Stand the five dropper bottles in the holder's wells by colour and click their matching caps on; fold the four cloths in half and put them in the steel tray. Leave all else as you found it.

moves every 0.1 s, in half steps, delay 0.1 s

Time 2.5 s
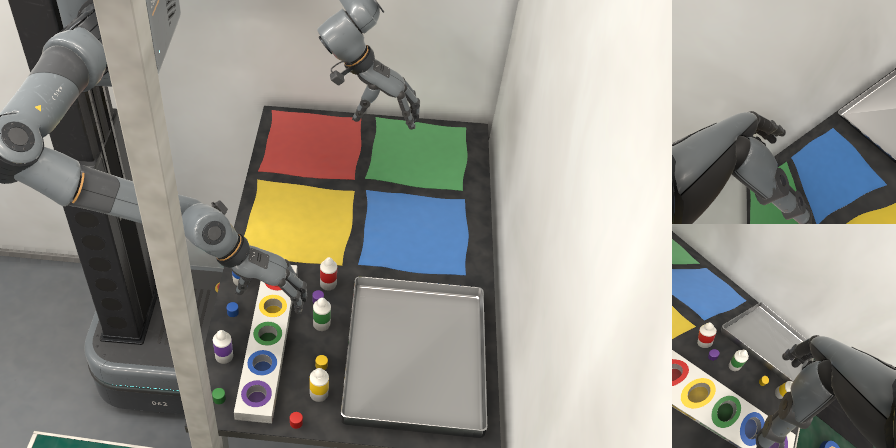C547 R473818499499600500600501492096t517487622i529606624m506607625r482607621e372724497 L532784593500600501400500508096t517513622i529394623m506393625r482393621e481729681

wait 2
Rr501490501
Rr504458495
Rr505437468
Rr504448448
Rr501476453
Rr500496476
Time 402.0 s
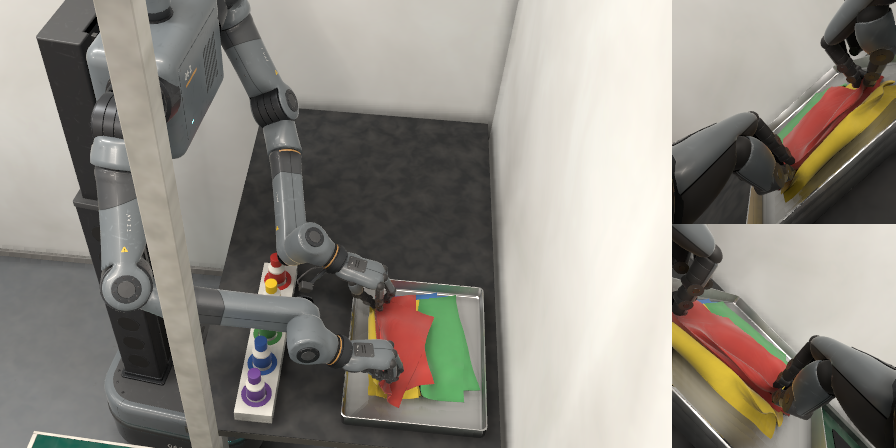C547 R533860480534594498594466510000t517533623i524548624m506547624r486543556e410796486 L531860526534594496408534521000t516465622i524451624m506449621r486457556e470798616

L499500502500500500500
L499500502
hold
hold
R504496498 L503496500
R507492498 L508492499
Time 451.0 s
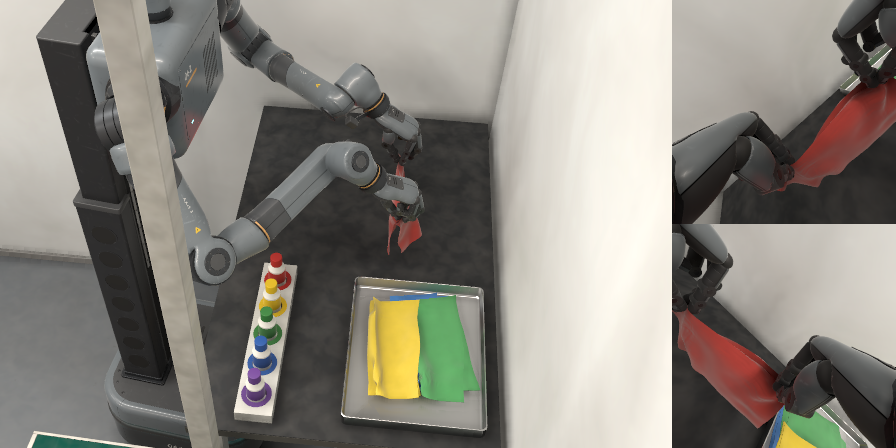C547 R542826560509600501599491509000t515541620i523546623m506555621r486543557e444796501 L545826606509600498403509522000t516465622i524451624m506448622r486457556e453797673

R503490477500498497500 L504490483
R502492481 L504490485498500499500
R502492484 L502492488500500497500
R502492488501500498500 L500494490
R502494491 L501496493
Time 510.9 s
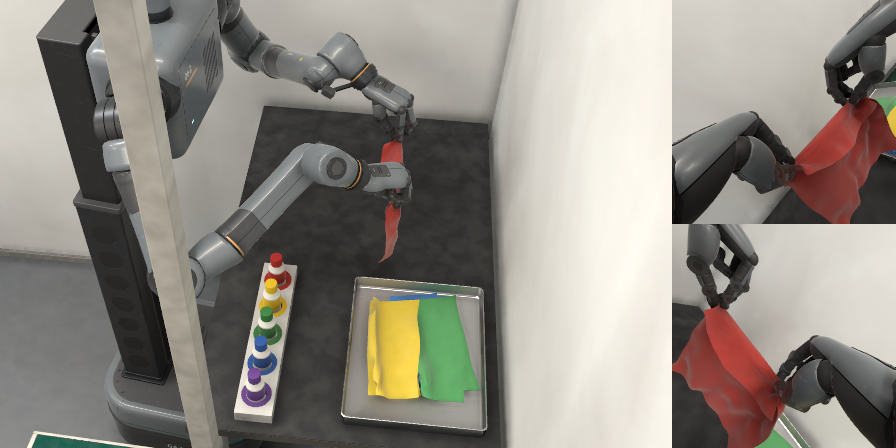C547 R537804551529595509591470528000t522546620i525560624m506543623r486543556e432794489 L540798594527595486415531542000t517466623i524452624m506453621r486457556e452798671

hold
hold
hold
hold
hold
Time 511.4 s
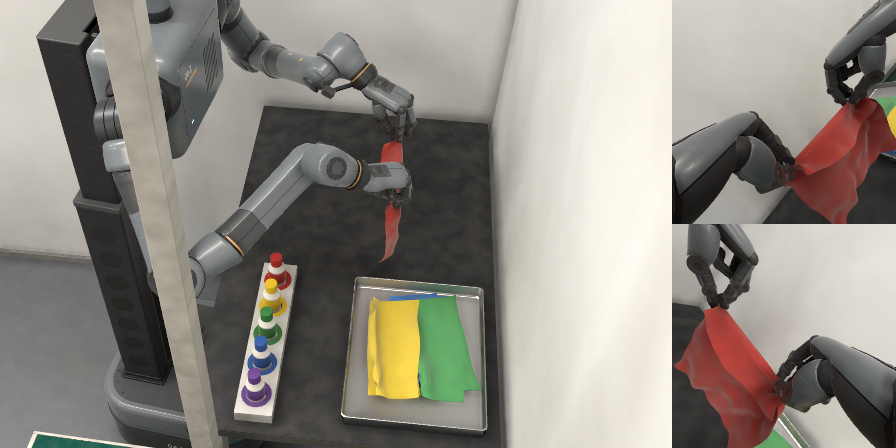C547 R537804551529595509591470528000t522546620i525560624m506543623r486543556e432794489 L540798594527595486415531542000t517466623i524452624m506453621r486457556e452798671

hold
hold
hold
hold
hold
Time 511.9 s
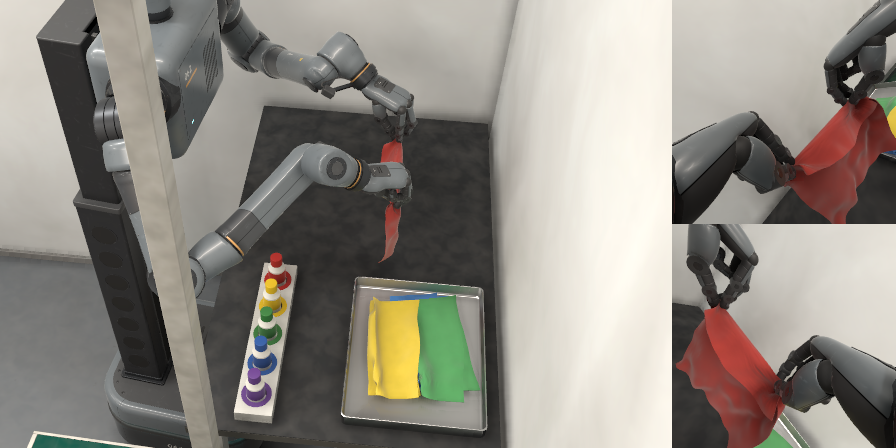C547 R537804551529595509591470528000t522546620i525560624m506543623r486543556e432794489 L540798594527595486415531542000t517466623i524452624m506453621r486457556e452798671

R499500494 L498500499
R497500490 L496500492
R494502485498500499500 L494500485
R493502479 L493502479
R492500475 L491502473
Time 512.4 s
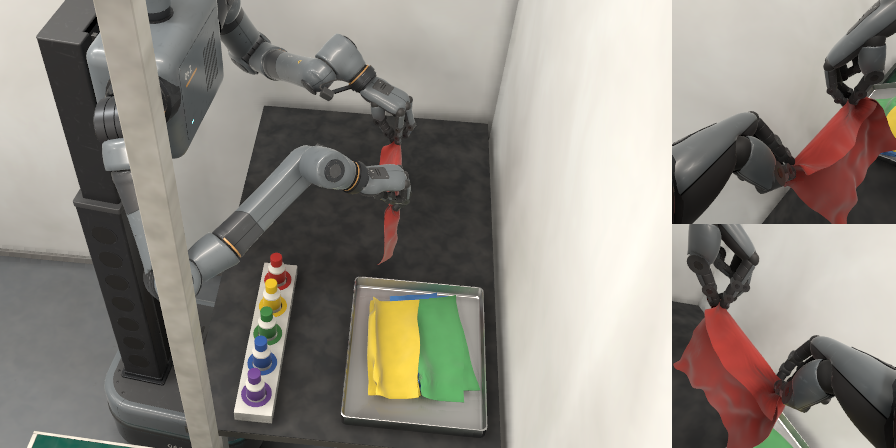C547 R536804548529595509591469528000t522546620i525560624m506543623r486543556e430794487 L539798591527595486415531542000t517466623i524452624m506453621r486457556e453799669

R491502470 L489500468
R489502463 L488502460
R487502456 L486504453
R487504449 L486504448502500501500
R486506443500500503500 L486504443500500503500
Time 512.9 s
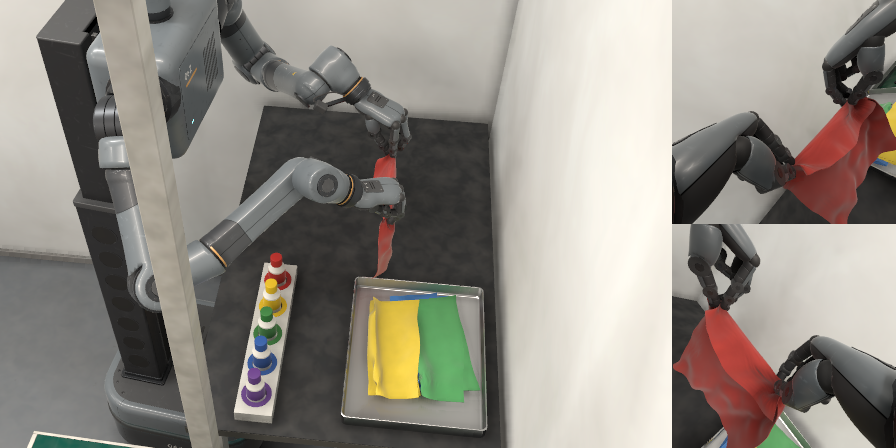C547 R532805537529595509591470528000t522546620i525560624m506543623r486543556e422791481 L536798579527595487415530542000t517466623i524452624m506453621r486457556e456802661

R486504440499500504500 L487504439500500503500
R486504438 L486504438
R486504438499500502500 L486504438500500503500
R486504438498500503500 L485504439502500504500
R486504438499500504500 L485504439
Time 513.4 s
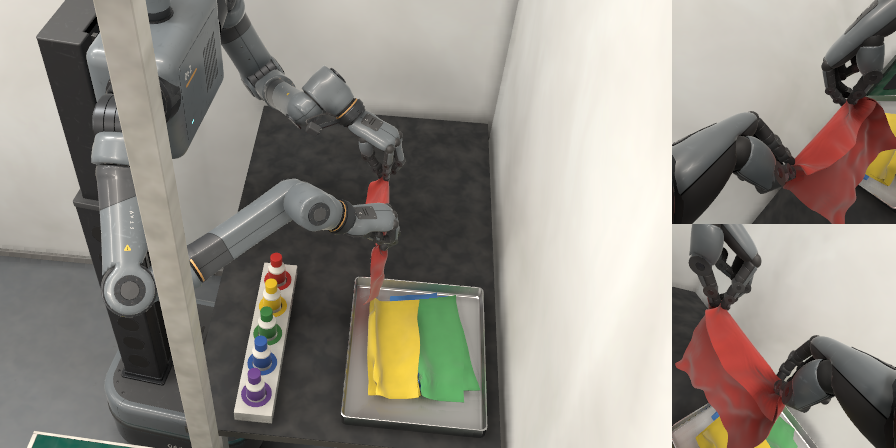C547 R528806520526596508592472529000t522546620i525560624m506543623r486543556e413783472 L532800562524596488414527543000t517466623i524452624m506453621r486457556e462803648

R486504438 L486504438500500503500
R486504440499500502500e471458472 L486506440500500503500
R486506443498500503500e474458474 L486506443e529488470
R490506446e479466481 L488506444500500503500e543480481
R493508451500500503500e483472486 L493510451e545478482
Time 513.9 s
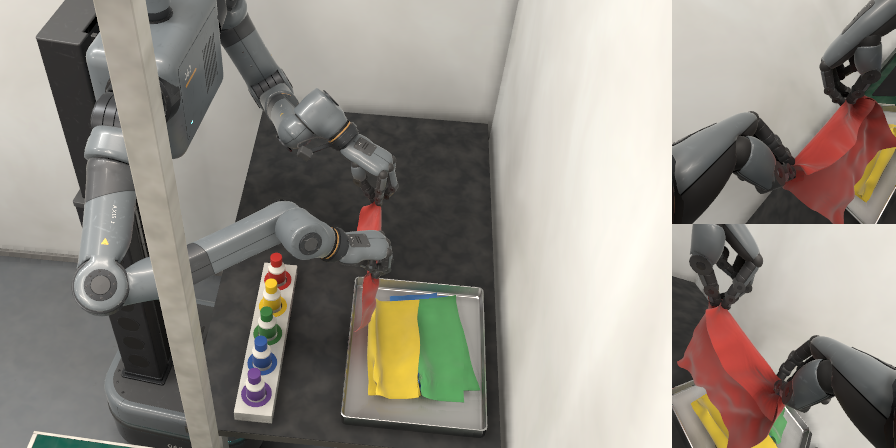C547 R524807505524597507592475529000t522546620i525560624m506543623r486543556e407774467 L528801547523597489413526543000t517466623i524452624m506453621r486457556e466802639

R495514455499500504500 L495512455500502503500e541478484
R497514459 L498514460500502503500e538478487
R499516463499500502500 L499516466500500503500e536478487
R501516470499500502500 L501516470502500501500e522484485
R503514474498500503500 L500514474502500501500e515490484
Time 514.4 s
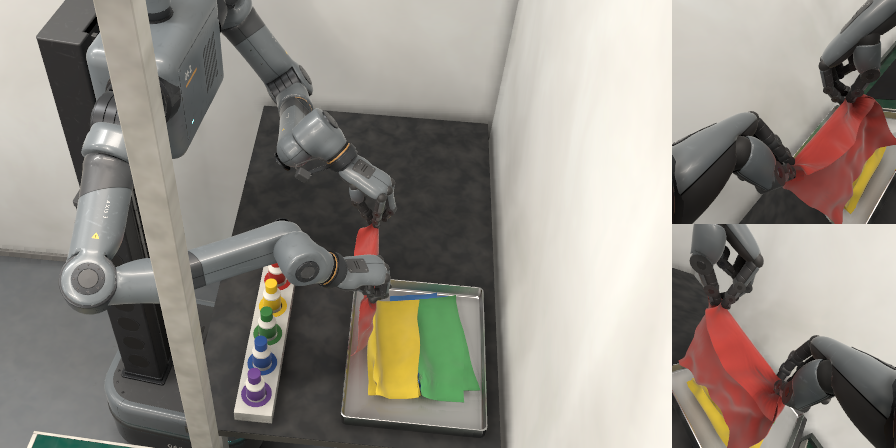C547 R523811493522597506593477529000t522546620i525560624m506543623r486543556e403768463 L527805535520597490413523543000t517466623i524452624m506453621r486457556e479796633

R502510476 L500512477500500503500e516490487
R501508480 L502510481e516488492
R500508484500500503500 L501508486e515488494
R500508490 L500506490e514488498
R501504493 L499504494e514488501
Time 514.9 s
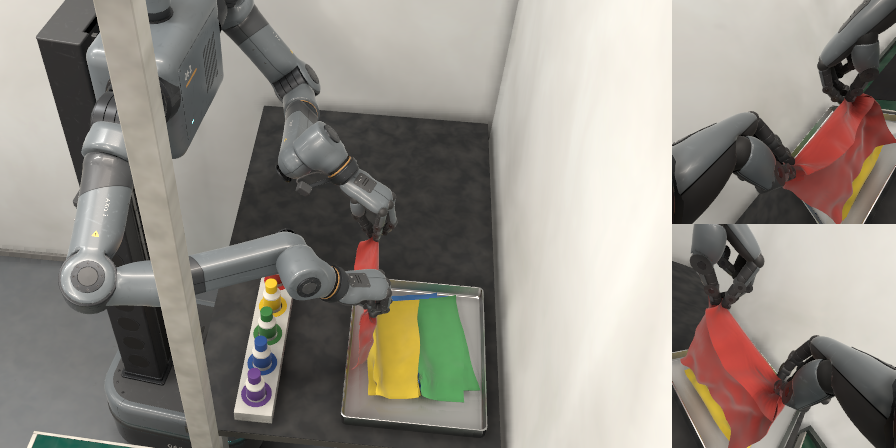C547 R524814487520598506593479530000t522546620i525560624m506543623r486543556e404766462 L527808530519598491412521543000t517466623i524452624m506453621r486457556e483792631

hold
L500500500
hold
hold
hold
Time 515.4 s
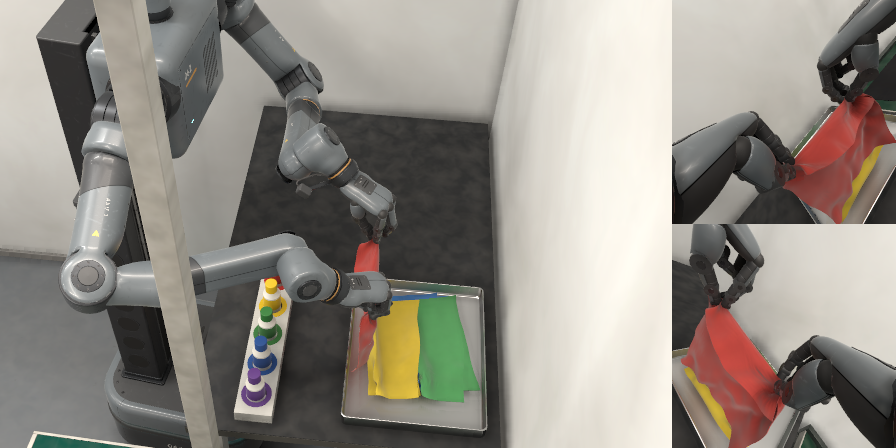C547 R524814487520598506593479530000t522546620i525560624m506543623r486543556e404766462 L527808529519598491412522543000t517466623i524452624m506453621r486457556e484792631

hold
R500500500
hold
hold
L500500500502500501500
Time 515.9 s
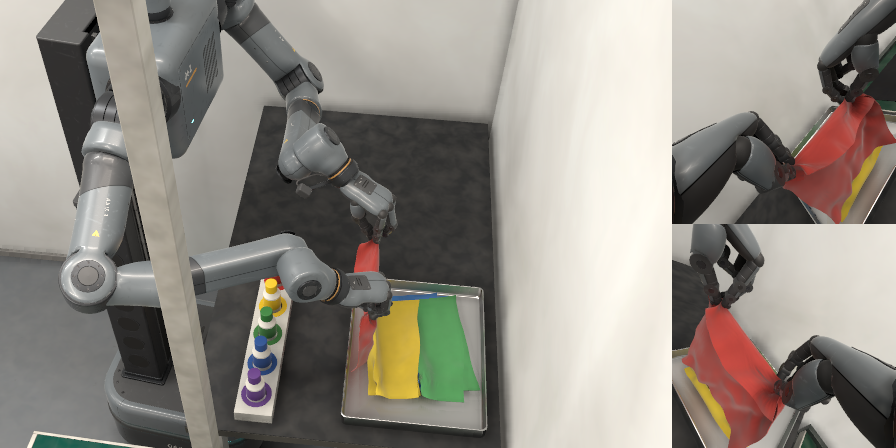C547 R524814487520598506593479530000t522546620i525560624m506543623r486543556e404766462 L527808529519598490412522543000t517466623i524452624m506453621r486457556e484792631

hold
L500500500500500500500
hold
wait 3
R503504500 L504502501
R508508499 L508508499
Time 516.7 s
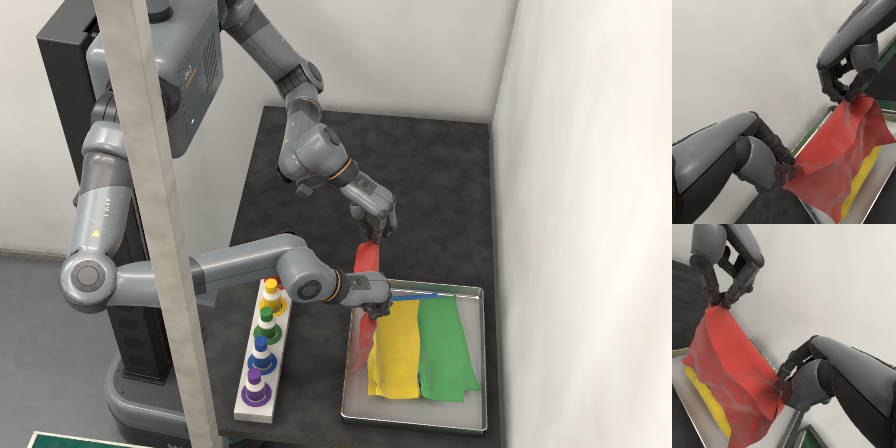C547 R524815487520598506593479529000t522546620i525560624m506543623r486543556e404766462 L528808529519598491412521543000t517466623i524452624m506453621r486457556e484791631

R516512500 L514512498
R518516499 L517514498
R524520499501500498500 L522518497
R528520500 L528522497
R531520499 L532522498
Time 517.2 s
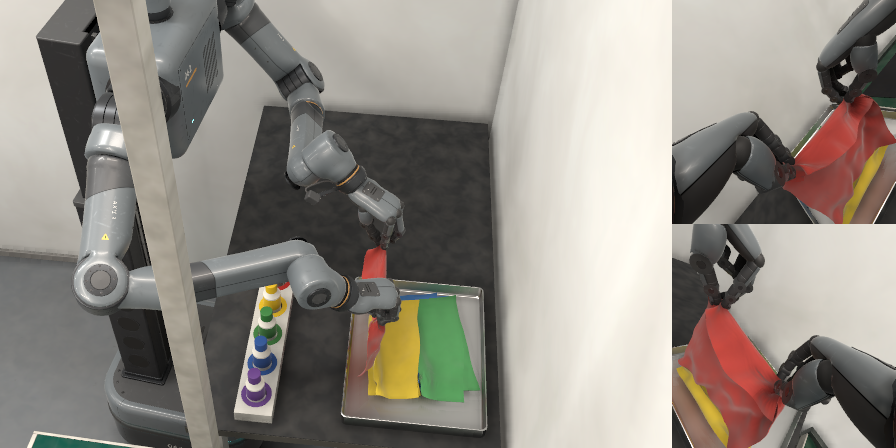C547 R530819487520598506593479530000t522546620i525560624m506543623r486543556e410770464 L533813528519598491412521543000t517466623i524452624m506453621r486457556e484791630

R535522497 L535522497
R537522499500500497500 L538522497498502499500
R535522497 L537524499
R532522498501500498500 L534524499500500497500
R532522498 L534522496498500496500
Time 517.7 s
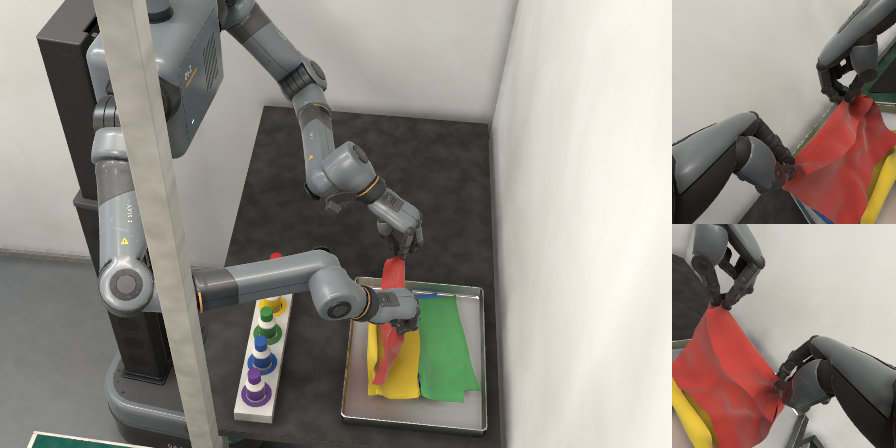C547 R540826486521597507593478530000t522546620i525560624m506543623r486543556e419775467 L543820528520598491413522544000t517466623i524452624m506453621r486457556e486790629

R532524498501502496500 L534524496
R532524498 L534526499498500499500e508492496
R530524498 L531524499498500499500e508492496
R528520497500500497500 L528522500e505494494
R524518499 L524518499498500496500
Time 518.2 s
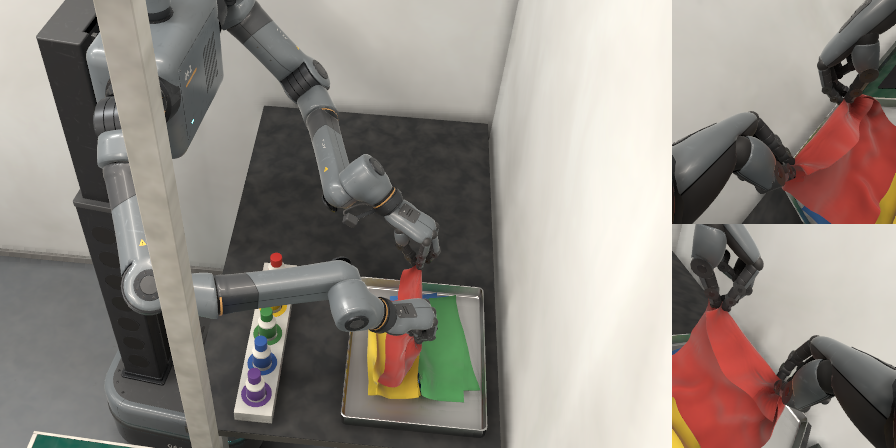C547 R548832485524597507592475529000t522546620i525560624m506543623r486543556e427778470 L552826527521597490413523544000t517466623i524452624m506453621r486457556e488788627

R518516499501500498500 L520516498
R516512500 L516514500
R514510498 L513510500
R510508500 L510508500
R507504501500500497500 L508506499
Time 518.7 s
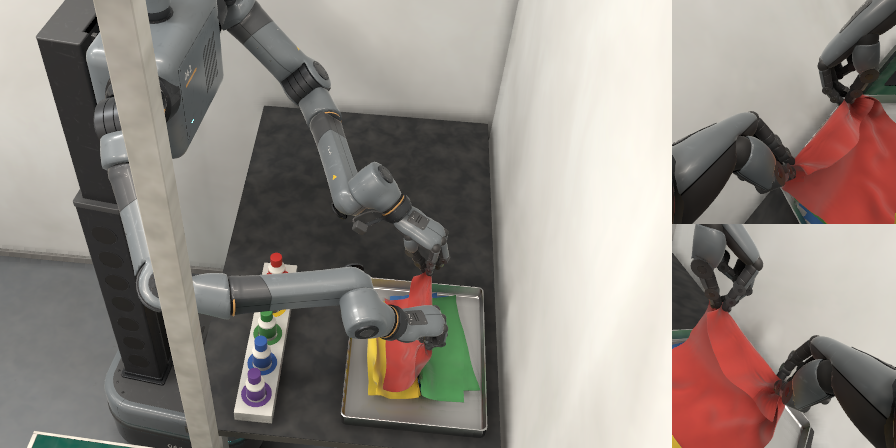C547 R553836485524597508592474529000t522546620i525560624m506543623r486543556e432779473 L557830526522597489414525544000t517466623i524452624m506453621r486457556e488787626

hold
R498500499500500500500
hold
R500500500
hold
R502502501 L502502501
R503506500 L504506501498500499500
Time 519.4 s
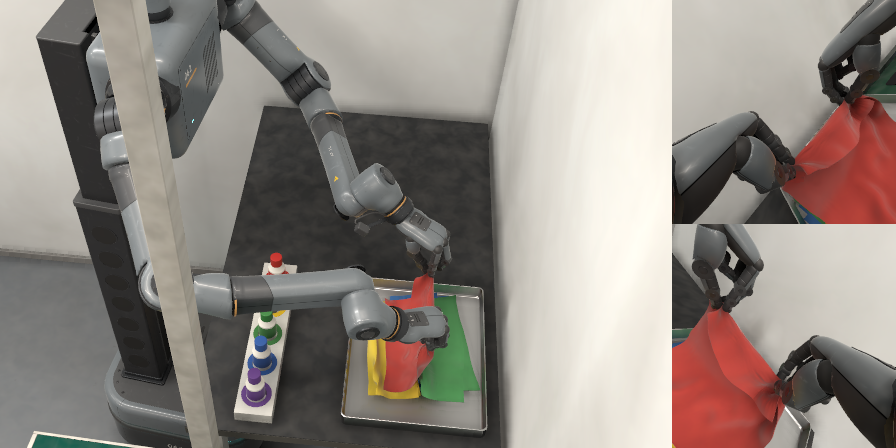C547 R553836485525597508592474529000t522546620i525560624m506543623r486543556e432780473 L557830526523597489414525544000t517466623i524452624m506453621r486457556e488787625

R508510499 L508510499
R513514500501500498500 L513516500
R516520500 L517520501500498497500
R518526499500500497500 L518524499498498496500
R520528498 L521528499
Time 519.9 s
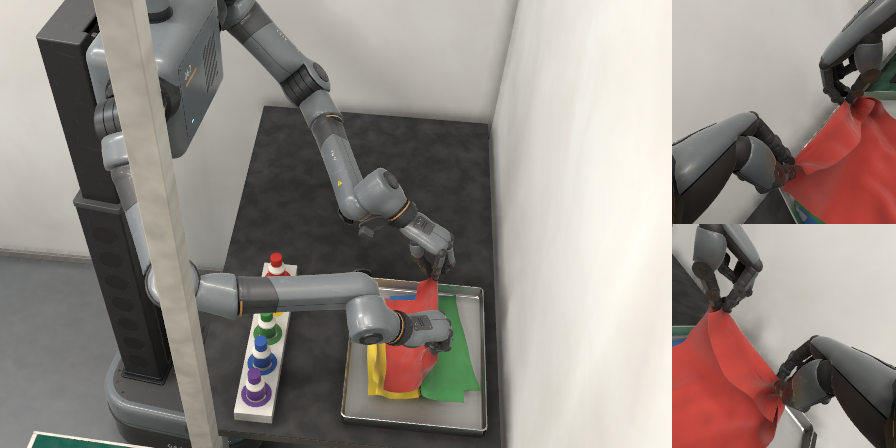C547 R556840484526596508592473529000t522546620i525560624m506543623r486543556e436781475 L561834526524596488414527543000t517466623i524452624m506453621r486457556e487787623

R522528497 L523530500498500496500
R517528498 L516528500498500499500
R506522499500500503500 L499522502500500503500
R494512501498500506500 L482514501502500507500
R483502502495502509500 L469506501505500509500
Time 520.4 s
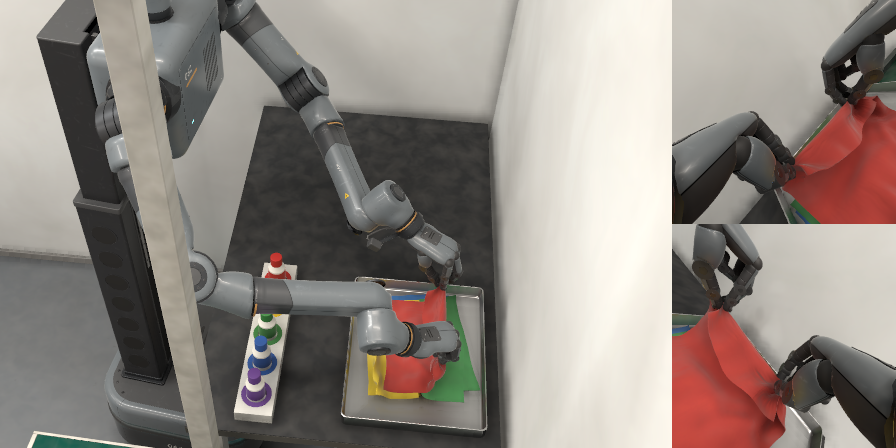C547 R560848484525596508592474529000t522546620i525560624m506543623r486543556e442781479 L564842526524596488414527543000t517466623i524452624m506453621r486457556e486787620

R475500503496502512500 L462504503507500511500
R473500502496500515500 L462506503506500512500e501502508
R473504502495500516500 L465510503506500515500
R473506502495500516500 L468510502508500516500
R472506503496500515500 L468512502509500515500
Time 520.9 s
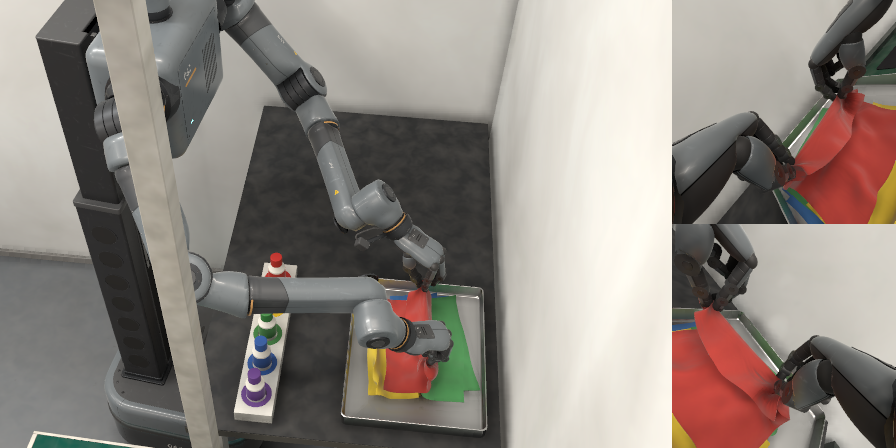C547 R553849485512599504595487529000t522546620i525560624m506543623r486543556e438781476 L553844527512599493411514544000t517466623i524452624m506453621r486457556e486788621

R473504504496500515500 L466514501507500513500
R473506502496500515500 L468516502507500513500
R476506501494500513500 L470516502507500513500
R478506503494500513500 L473516502507500513500
R480506502496500512500 L476516501506500512500
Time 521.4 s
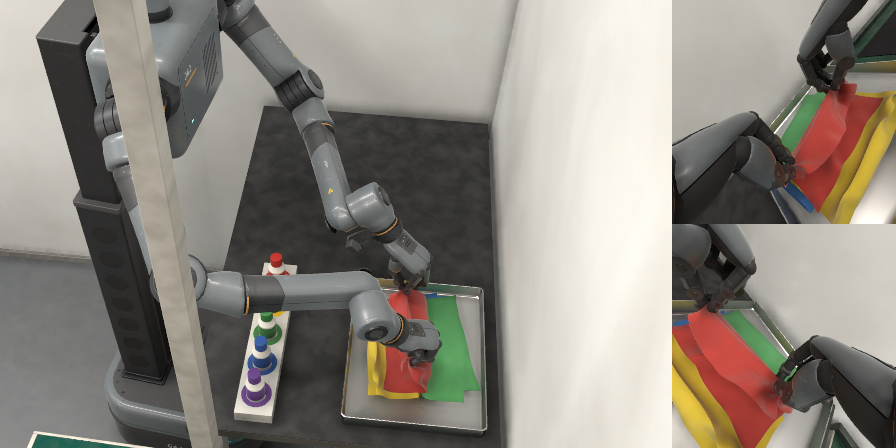C547 R545850485499600499596501530000t522547620i525560624m506543623r486543556e437780475 L544848527500600500410500544000t517465623i524452624m506453621r486457556e484789620

R483506502497500510500 L480512502505500509500
R484504500498500509500 L483510502504500508500
R490502500498500506500 L487508500502500507500
R492502501499500504500 L490506503502500504500
L495504503
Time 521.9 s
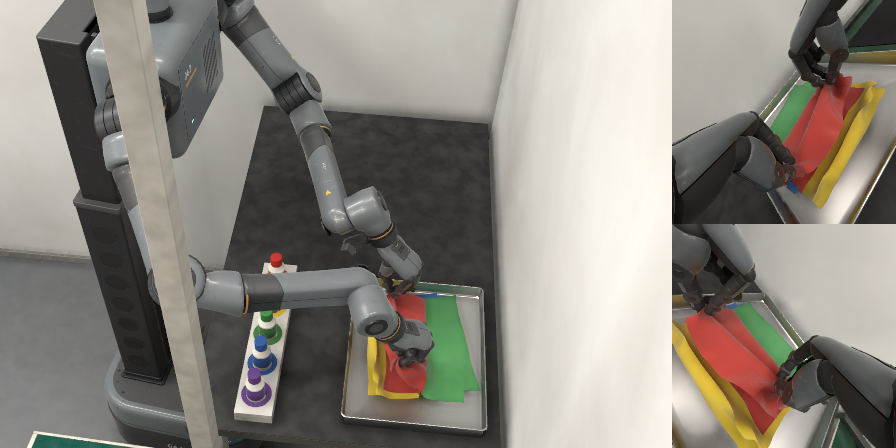C547 R541852486491600497595510530000t522547620i525560624m506542622r486543556e436779474 L539851528492600504411491544000t517465623i524452624m506453621r486457556e483790619

R498500499499500502500 L499502502502500501500
hold
L500500500
hold
hold
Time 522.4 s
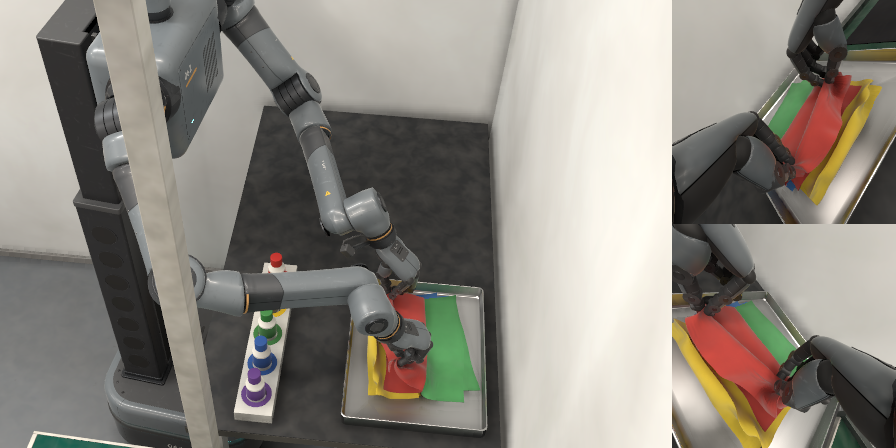C547 R540852486490599497595511530000t522547620i525560624m506542622r486543556e437779474 L539852528491599504411490544000t517465623i524452624m506453621r486457556e483790618

R500500500
R500504500 L502504501
R501510498501500498500 L500508500500500497500
R502514497502500497500 L498512499
R502518497501500496500 L500516497500502497500
R504520498501500496500 L502518497498502496500
R506518499502498497500 L504518498498500496500
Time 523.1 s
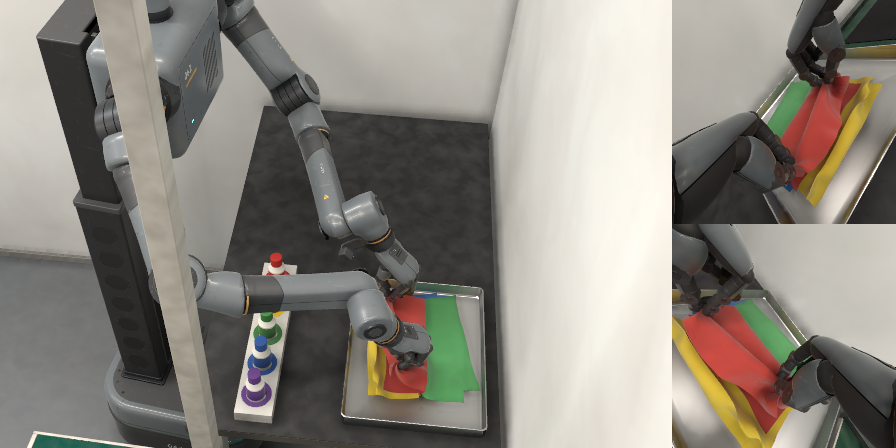C547 R541855485492600497595508530000t522547620i525560624m506542622r486543556e437781476 L539855527493600504411492545000t517465623i524452624m506453621r486457556e482790617

R506518499501500496500 L504518498498500496500
R508516499502500494500 L506516499497500495500
R508516499502500494500 L506512499497500495500
R510510500 L507512501498500496500
R506508499500500497500 L506508499498500496500
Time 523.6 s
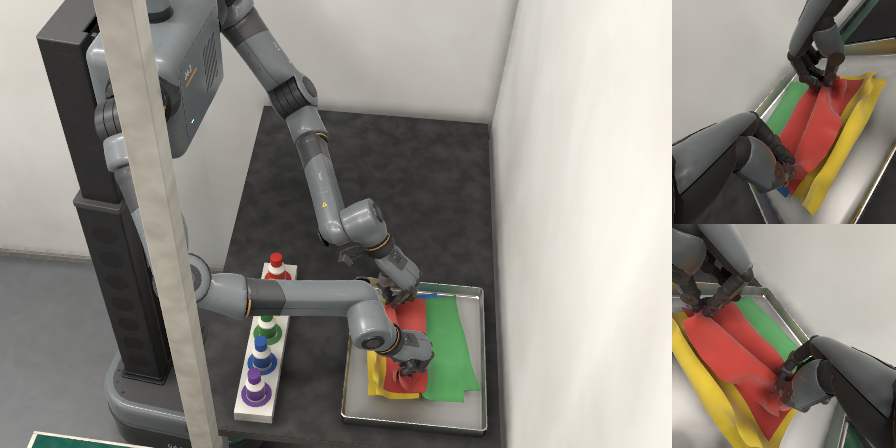C547 R543860485497600499595503530000t522547620i525560624m506542622r486543556e438782478 L540859527497600502411497545000t517465623i524452624m506453621r486457556e481791616

R506506499501500496500 L504506501
hold
hold
hold
hold
hold
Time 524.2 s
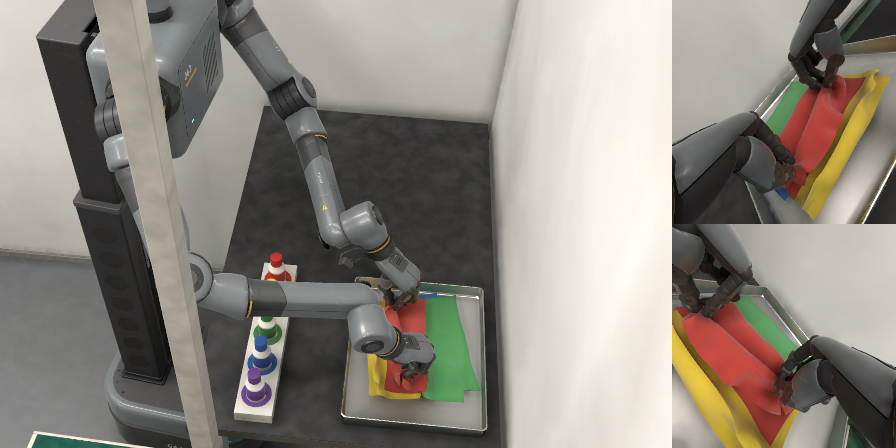C547 R544861485499600500595501530000t522547620i525560624m506542622r486543556e439783479 L541860527498600501411498545000t517465623i524452624m506453621r486457556e481791616

R497496500499500502500
R494492501
R490494500500500503500
R487498500500500503500
R490502500
R494504501
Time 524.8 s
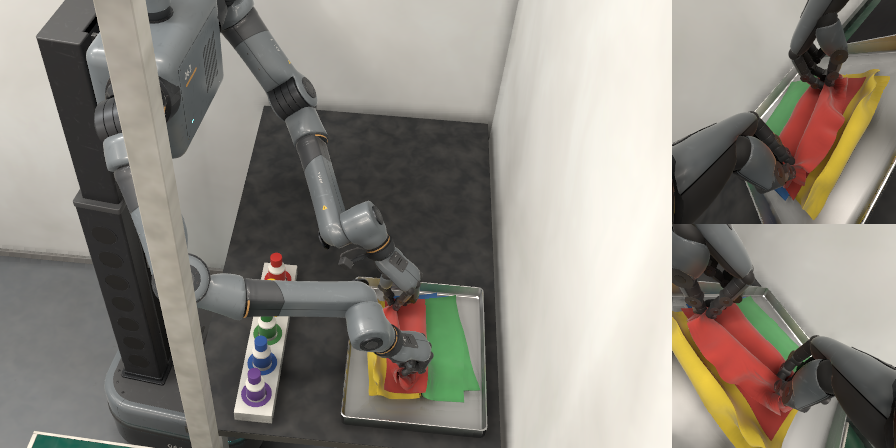C547 R542860485497600499595503530000t522547620i525560624m506542622r486543556e437783477 L541860527498600501411498545000t517465623i524452624m506453621r486457556e481791616

R497502500
hold
R500500500
hold
Rt498514493m500493495 Lt503473489m500505497
Rt497506497i500494498m500501498r500499502 Lt502481493i500505498m500498500r500501503
Rt496490502i500503500m500517502r500497506 Lt500498499i501491501m500486503r500501505
Rt495478504i501509501m500529504r500499507 Lt500510501i502481501m500482503r500503507
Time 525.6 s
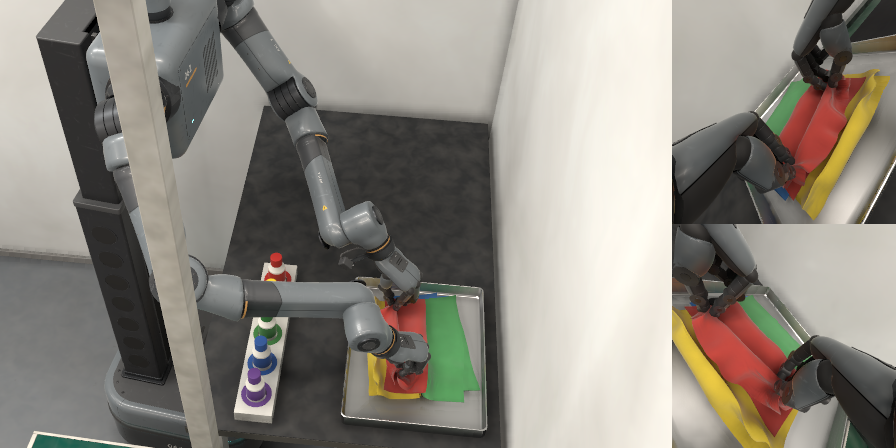C547 R541861485497600499595503530000t522547620i525561624m506543622r487542557e436783477 L541860527498600501411498545000t517464623i524450625m506451621r487458558e481791616

Rt495475504i501509501m500525503r500500507 Lt500514500i502482500m500482502r500502507
Rm500516501r500500506 Lt500513501i501486500m500488501r500500506
Rt499493500i500502500m500504499 Lt500506500i501493499r500500504
Rm500501500 Li500498499
hold
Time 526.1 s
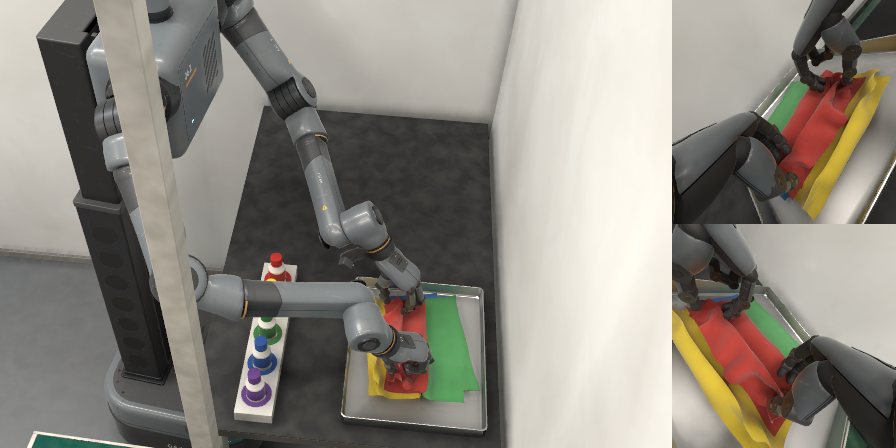C547 R541861485497600499595503530030t517523623i526570625m506571624r487541567e436783477 L541860527498600501411498545030t517477624i526430625m506430624r487460567e481791616

hold
hold
Lt500499500
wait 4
R500500500500504497500 L500500500500496497500
R500500497501508496500 L500502500498492493500
R498502496501512493500 L498504499498488493500
